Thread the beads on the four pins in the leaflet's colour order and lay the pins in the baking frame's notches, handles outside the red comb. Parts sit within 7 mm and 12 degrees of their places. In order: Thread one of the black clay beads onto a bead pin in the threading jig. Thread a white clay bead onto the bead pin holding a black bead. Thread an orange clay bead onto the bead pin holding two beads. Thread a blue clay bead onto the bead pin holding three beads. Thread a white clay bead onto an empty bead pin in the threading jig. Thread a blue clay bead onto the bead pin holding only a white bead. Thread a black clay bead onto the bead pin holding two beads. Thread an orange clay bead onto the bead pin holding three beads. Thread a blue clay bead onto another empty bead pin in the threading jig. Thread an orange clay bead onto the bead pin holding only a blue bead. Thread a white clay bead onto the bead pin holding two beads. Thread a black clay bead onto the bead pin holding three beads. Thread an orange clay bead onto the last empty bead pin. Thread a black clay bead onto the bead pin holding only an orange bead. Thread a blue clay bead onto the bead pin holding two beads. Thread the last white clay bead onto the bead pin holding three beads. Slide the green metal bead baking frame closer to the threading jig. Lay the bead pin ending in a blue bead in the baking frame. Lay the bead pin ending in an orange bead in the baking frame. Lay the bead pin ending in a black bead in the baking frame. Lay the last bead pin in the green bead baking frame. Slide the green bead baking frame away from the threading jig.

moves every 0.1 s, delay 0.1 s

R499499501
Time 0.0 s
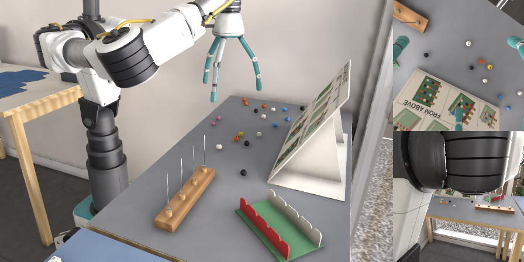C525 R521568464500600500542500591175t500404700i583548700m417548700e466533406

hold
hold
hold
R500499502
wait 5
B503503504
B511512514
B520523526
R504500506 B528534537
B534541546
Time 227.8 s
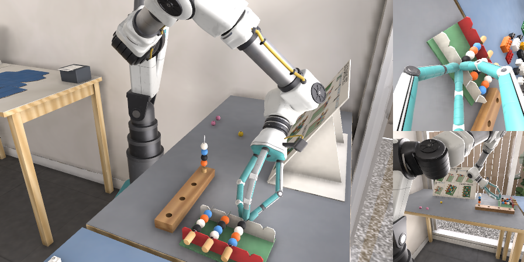C525 R527613382463564433409461514001t500495700i507504699m494504700e492501421

R501498504t500501500i499500500m499500500
R501495505t500499500i501501500
R501490506t500498500m498501500
R498478509502501498500t500497500i502501500m498501500
R495467513504502496500t500497500i503501500m497502500
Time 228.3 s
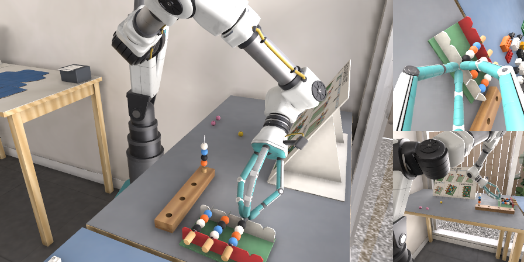C525 R527612383463564433409462514004t500493700i508505700m493505700e492501421

R489461520509504493500t500494500i504502500m496502500
R483461528513505490500i502501500
R479463534516506488500i500500499
R478465536518506487500t500500499i499500499m500500499
R478468538518507487500
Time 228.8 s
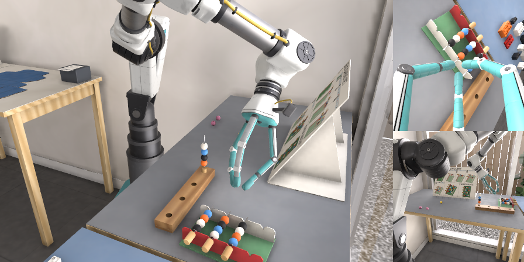C525 R522598394468578447405471514014t500487700i511506699m489507700e473494418

R478470538519507487500i500500501e431523481
R477473539518507487500
R477475540518507487500e439526489
R476478540518507487500e442518497
R477481541518507487500e444513503
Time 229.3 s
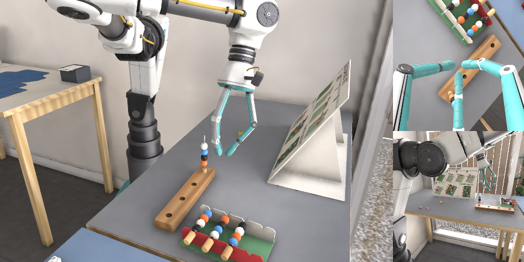C525 R514588411482594472402487518013t500487699i511507700m489507699e444501411

R476485542518506487500e444511507
R477488540518506488500
R481492533515505490500
R486496525511504493500
R492498515
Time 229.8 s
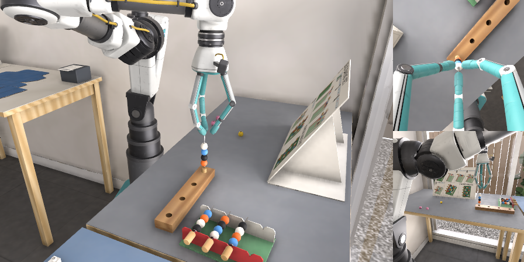C525 R506583428498600496403499524013t500487699i511507700m489507699e421504414

hold
hold
R499499502501500500500
hold
R499498501
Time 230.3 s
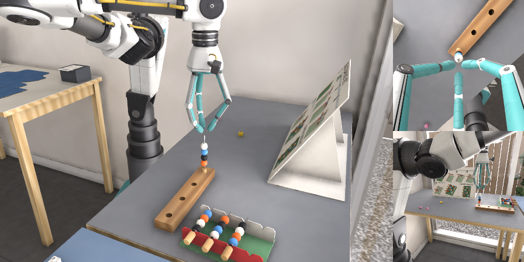C525 R505583431500600500403500525013t500487699i511507700m489507699e417504416

hold
R500500500
R500504500
R500508500
R499511501
R499512501
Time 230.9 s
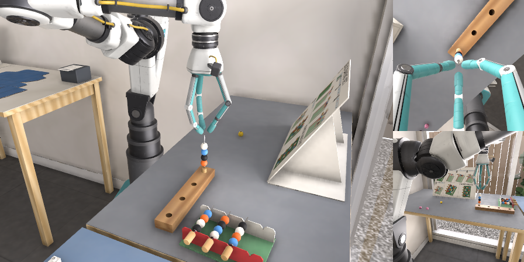C525 R505584431500600500403500525013t500487699i511507700m489507699e417505415

R499511501
R500508501
hold
hold
R499500502
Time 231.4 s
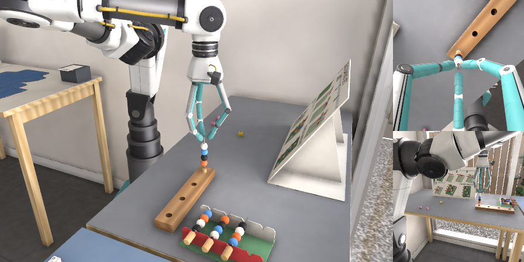C525 R505589430500600500403500525013t500487699i511507700m489507699e417506415

hold
hold
Rt500502500i497498499m502498500
Rt500504500i495497499m504497500
Ri495497500
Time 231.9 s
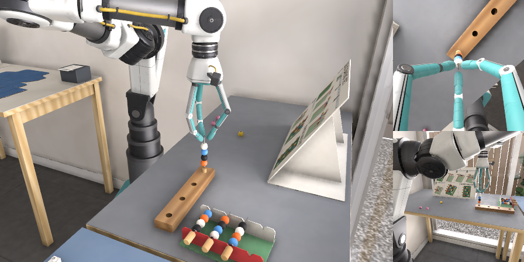C525 R505589431500600500403500525010t500489699i509506699m490506699e417506415

Rt500504500i496498500m504498500
Rt500504500i496498500m504498500
Rt500504500i496498500m504498500
Rt500501500i498498499m503498499
Rt500501499i497498498m504498498
R500498501
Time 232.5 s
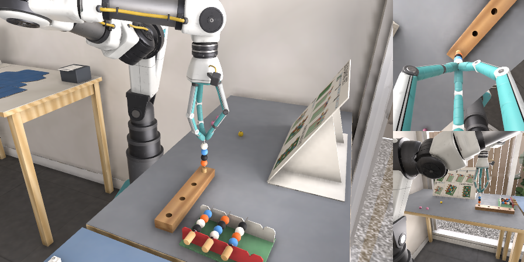C525 R505589431500600500403500525000t500493700i505503700m494503700e417506415

R500497501t500502499m502498499
R500495501
R499493501
R499493501
hold
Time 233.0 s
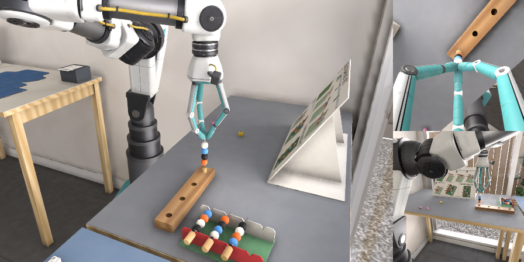C525 R505588431500600500403500525000t500493699i505503699m494503700e417506415

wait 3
R499498502
hold
R500497503
hold
R500498502
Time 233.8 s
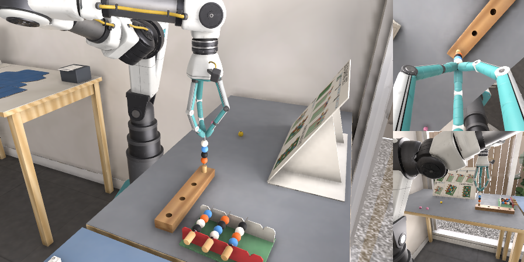C525 R505587431500600500403500525000t500493699i505503699m494503700e417505415

hold
hold
R499493501
R500487500499500500500
R503480493497499502500t500503499i498498499
R507477483495498503500
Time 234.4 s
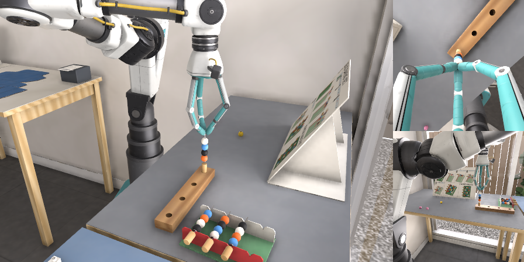C525 R505585430500600500403500525000t500493699i505503699m494503700e417505415

R513479470492497506500
R517484461490496508500
R519489455488495509500
R520491452487495509500
R520493451487494509500
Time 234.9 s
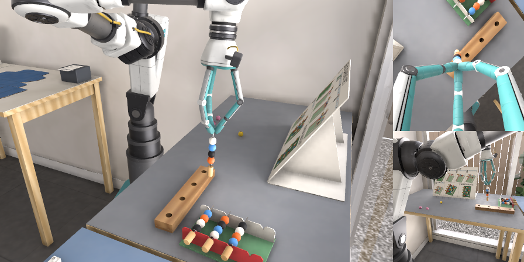C525 R510578415491599487402493520000t500493699i505502699m494503700e427503413

R520495451487494509500
R520497451486494509500
R520499451486494509500
R520501451486494509500
R520503451486494509500
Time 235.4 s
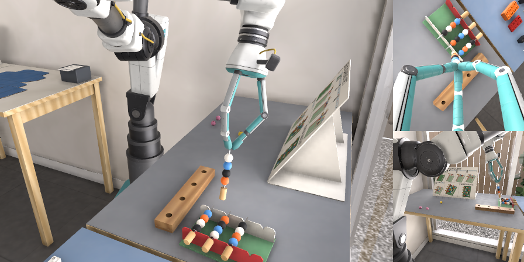C525 R518576393479593469403483515000t500493699i505502699m494503700e443497413

R520506451486494509500
R519508451486494509500
R518513454487493509500
R516517459487493509500
R512518471489494507500
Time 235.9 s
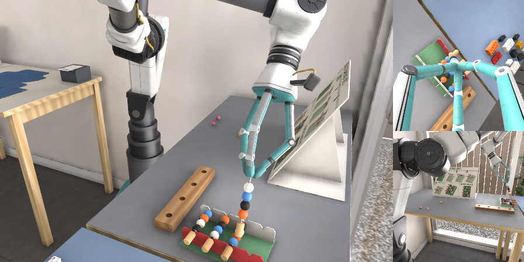C525 R526580371470581450405471511000t500493699i505502699m494503700e461492416

R507517483491496505500
R502511493
hold
hold
R499499502
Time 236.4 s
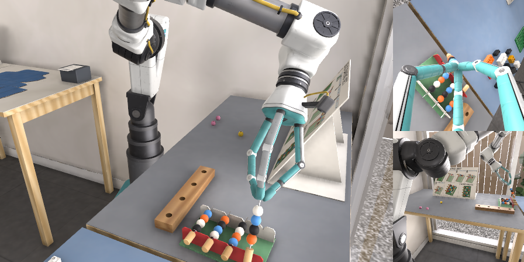C525 R528585364467574442406466510000t500493699i505502699m494503700e471493417

Ri498500499m503498498
hold
R499502501
R498507501
R499515503t500502499i497498499
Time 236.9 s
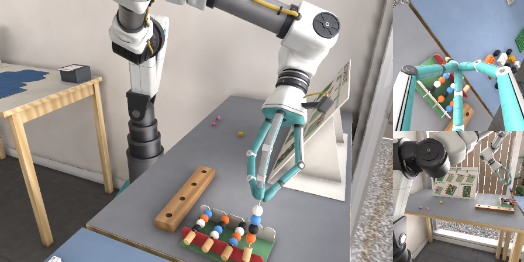C525 R528586364468574442406467509000t500493699i505503699m495503699e471493417

R501522506
R504524511
R508523517
R511521522
R512522524
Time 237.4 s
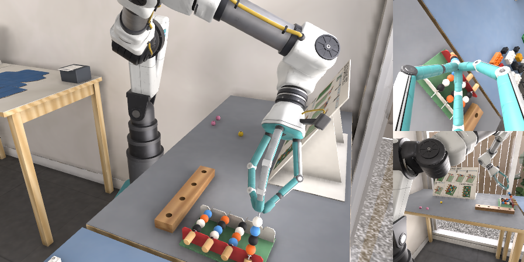C525 R530595367467574441406467510000t500493699i505503699m495503699e475495417

R511524523
R510526520
R508525517
R506523513
R503519509
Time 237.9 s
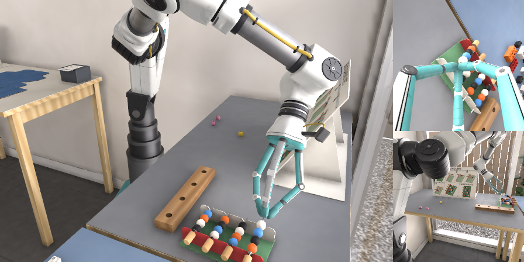C525 R535606375467574441406466510000t500493699i505503699m494503699e484498419

R502516506
R501512504
R501510503
R500506503
hold
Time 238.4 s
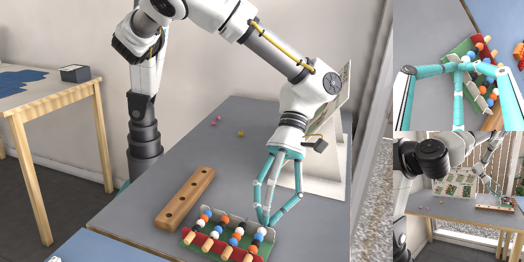C525 R536612377467574441406466510000t500492699i504503699m494503699e489501419

hold
hold
R500499502m503498499
R501498504t500501500i499500500m501499500
R502494505t500499500i501500500m499500500
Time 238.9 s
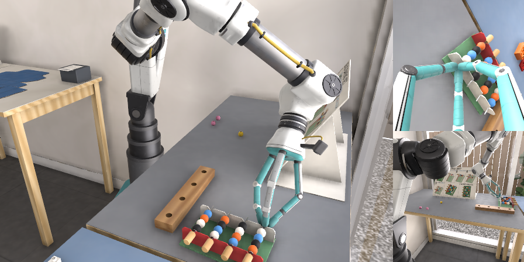C525 R536613377468574441406467509000t500493699i505503699m494504699e489501419

R501489506t500498500i502501500m498500500
R497481504504499498500t500497500i503502500m498501500
R491476502508500495500t500495500i506504500m495503500e463498485
R485478500514500492500
R481484500518500490500
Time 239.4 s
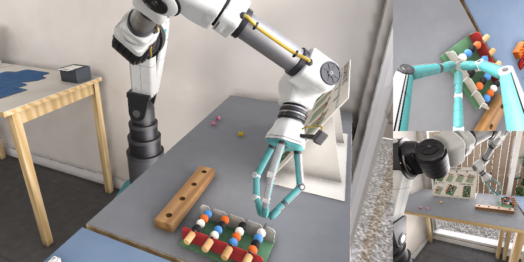C525 R535607379470578445405469507010t500488699i510506699m490506699e484499418

R479490500520500489500
R478493500521500489500
R479495500521500488500
R480496500521500488500e441543483
R480498501521499489500e449531491
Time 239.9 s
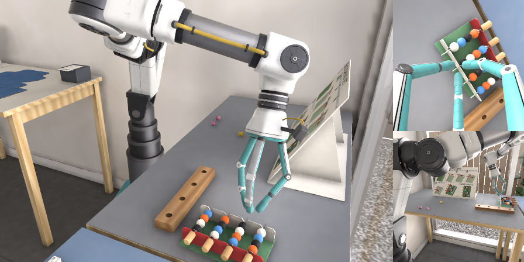C525 R528605380485594471401484501014t500487699i512507699m488507699e456508408

R480497501520499489500e459518497
R483497501518500490500
R485497501515500492500
R490498501510500495500
hold
